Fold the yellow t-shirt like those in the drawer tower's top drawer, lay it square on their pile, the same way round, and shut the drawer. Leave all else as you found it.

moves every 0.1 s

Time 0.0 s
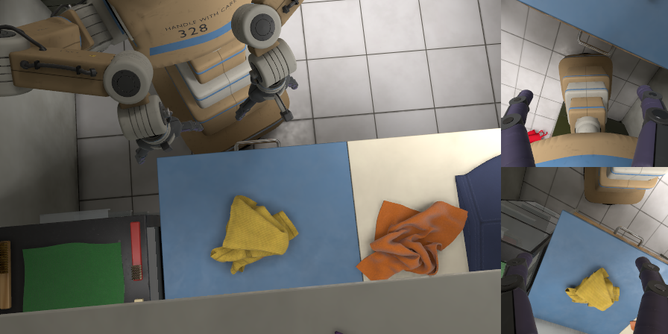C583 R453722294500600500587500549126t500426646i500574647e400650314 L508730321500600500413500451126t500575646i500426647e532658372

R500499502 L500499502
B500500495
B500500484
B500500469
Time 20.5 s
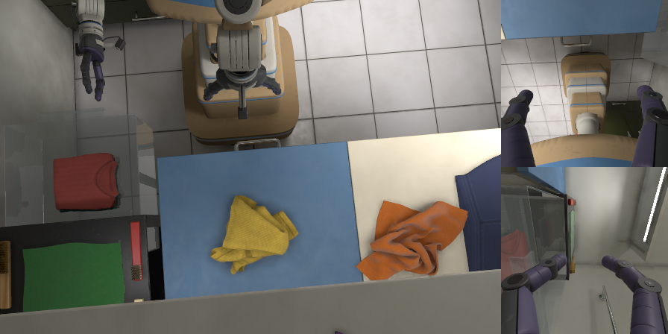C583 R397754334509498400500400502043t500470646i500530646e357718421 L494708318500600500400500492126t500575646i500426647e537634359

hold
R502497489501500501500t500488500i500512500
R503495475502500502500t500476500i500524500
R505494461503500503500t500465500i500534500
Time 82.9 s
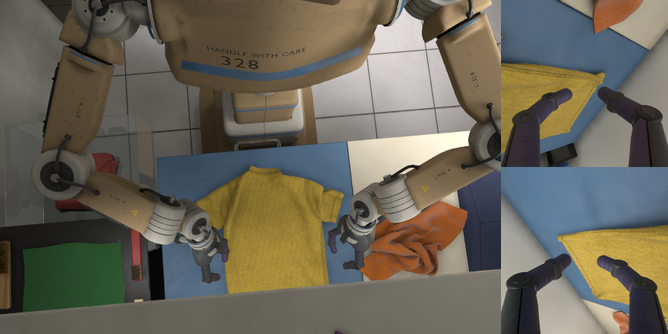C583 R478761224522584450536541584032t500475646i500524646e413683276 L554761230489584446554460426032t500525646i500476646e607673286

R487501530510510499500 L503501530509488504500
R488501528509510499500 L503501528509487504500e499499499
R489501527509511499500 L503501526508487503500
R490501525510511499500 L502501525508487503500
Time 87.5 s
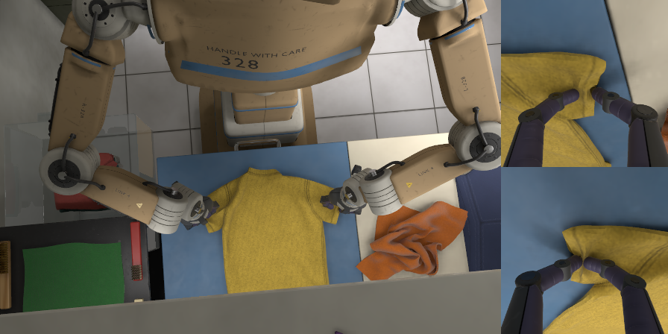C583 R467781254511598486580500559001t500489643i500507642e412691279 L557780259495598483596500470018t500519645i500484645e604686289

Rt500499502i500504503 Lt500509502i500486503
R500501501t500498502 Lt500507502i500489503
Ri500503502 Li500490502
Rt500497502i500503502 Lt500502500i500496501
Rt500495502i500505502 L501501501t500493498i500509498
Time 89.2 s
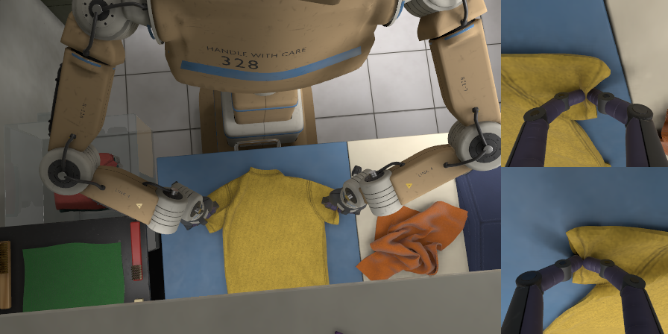C583 R467781254511598486580500559000t500490642i500505641e412691279 L557781259495599484596500471000t500510643i500494642e604686289

R500499501t500506499i500493498 L500499502t500499501i500502501
R501500501t500499501i500501502 Lt500501502i500498502
R501501501t500499501i500502502 L500501501
Rt500499501i500502502 Lt500500501i500499501
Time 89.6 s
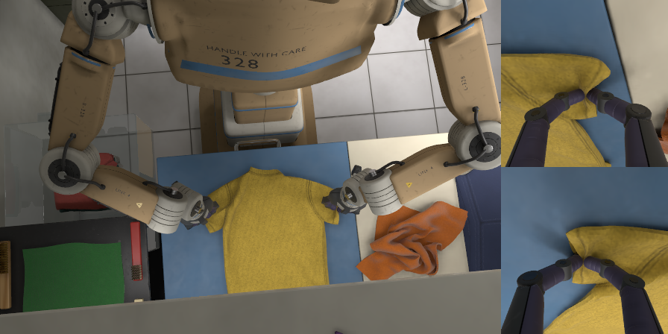C583 R467781254510598486581500559000t500490643i500507643e413691279 L557781259495598483596500471001t500511644i500493644e604686289

Rt500498502i500503502 Li500499501
Ri500504502 L500501501t500502501i500498501
Rt500499503i500502503 Lt500499502i500499503
R501501501t500500502
Rt500500502i500501503 L500501501i500500503
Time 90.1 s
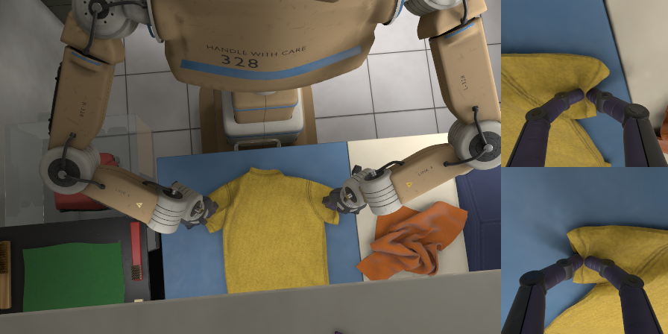C583 R467780254510598486581500559000t500490645i500507645e413690279 L557780259495598483596500471001t500510645i500493645e604686289

R501501501t500502501i500499502 L500501501t500497501i500502502
Rt500503501i500498502 Lt500496500i500503501
R500501501i500497501 Lt500499500i500504501
Rt500499500i500499501 L500502501t500492497i500510496
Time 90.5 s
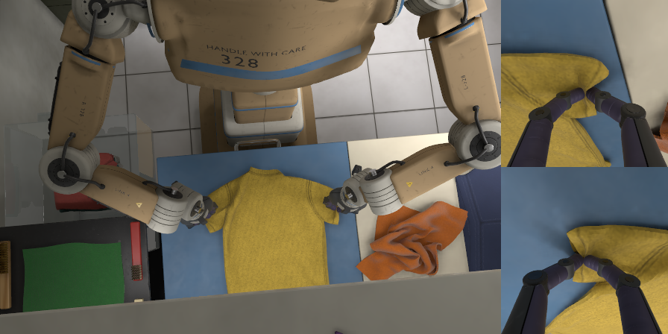C583 R467780254511598486581500559000t500491647i500506647e412690279 L557780259495598483596500470000t500510647i500494647e604685289

Rt500513494i500483492 L500501501t500480489i500527484
R500501501t500524486i500468479 L501501501t500469481i500539470
Rt500533479i500459467 Lt500466478i500542466
hold
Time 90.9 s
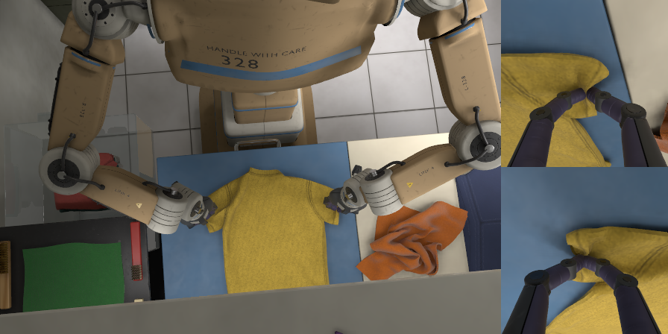C583 R467780254511598486581500559000t500495645i500503645e412690279 L557780259495598483596500470000t500510647i500495646e605685289

Rt500528481i500462469
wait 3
Li500541468
hold
L500499502500499500500
L499495501500498500500
L498491501500498500500
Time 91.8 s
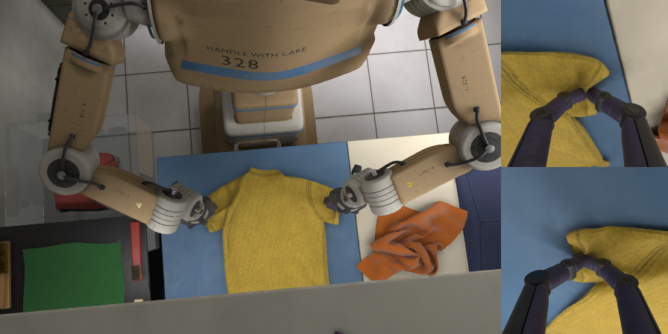C583 R467780254511598486581500559000t500494645i500504645e412690279 L557779259495598483596500472000t500510647i500495645e605685289

L495486501500497500500t500470481i500537473
L494484500500496500500t500475486i500530480
L493484500500495500500t500481491i500523488
L492484500500495500500t500482492i500521489
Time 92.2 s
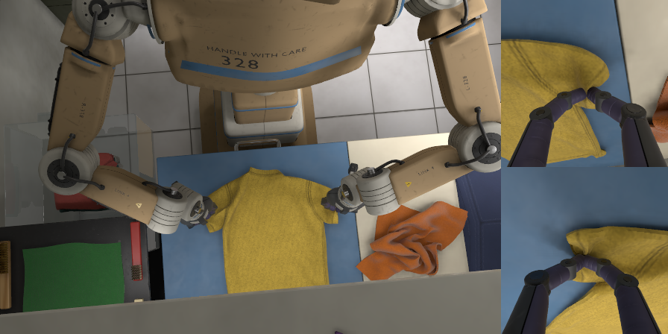C583 R467780254511598486581500559000t500494645i500504645e412690279 L554773259496598483598500478000t500510647i500495646e603683287

L490485500500495500500
L489486500500495500500t500482491
L488487500500495500500
L487488500500495500500e484489492
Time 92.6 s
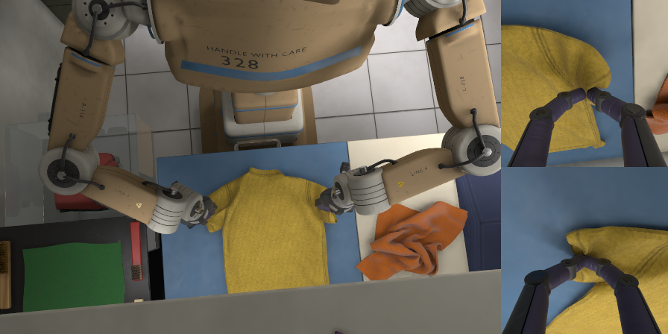C583 R467780254511598486581500559000t500494645i500504645e412690279 L550768259497598483599500485000t500510647i500495646e599680285

L487490500500495499500e484488492
L489492500500496499500e486490494
L492493500500497500500e490493496
L494495501e493493497
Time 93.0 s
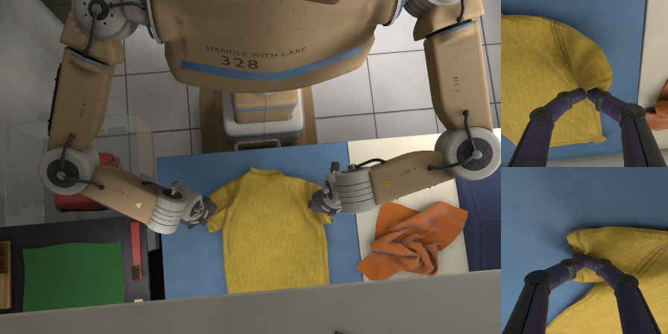C583 R467780254511598486581500559000t500494645i500504645e412690279 L544764258499598482600500491000t500510647i500495646e593676282

L498498501500499500500
hold
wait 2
L500498501
Le502508502
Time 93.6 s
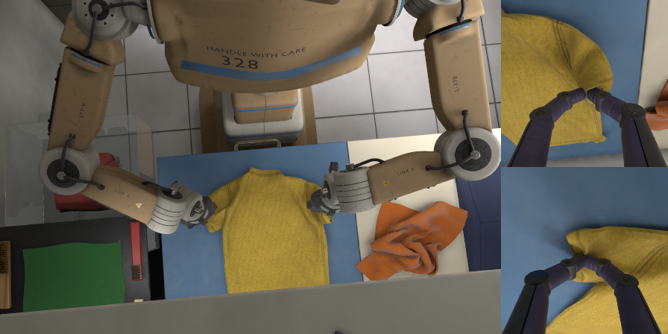C583 R467780254511598486581500559000t500494645i500504645e412690279 L544764258499598483600500492000t500510647i500495646e592675282

Le502513503
L500499501500499500500
L495497501500498500500
L490494501500496500500
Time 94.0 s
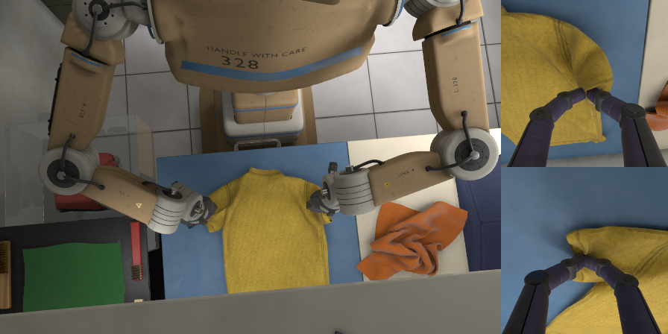C583 R467780254511598486581500559000t500494645i500504645e412690279 L543764258499598483600500493000t500510647i500495646e592678282

L486493500500493500500e482492495
L483493500500491500500e478487494
L482494500500491500500e476488495
L483496499500492500500
